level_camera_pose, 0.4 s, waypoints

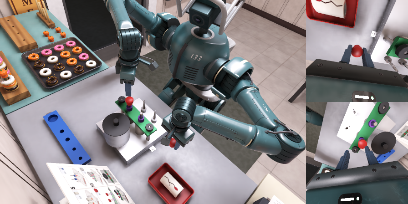R -44 550 526, 0 100 0, -6 0 -100, 46. L 133 672 368, 0 100 0, -66 0 75, 30. Base. Camera 771, 6 76 64, 100 -8 0
R489637382500600500494500400046 L533668342500600500434500575030 B500500500

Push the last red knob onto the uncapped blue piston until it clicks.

R488629404500600500494500400046 L517646353500600500434500575000
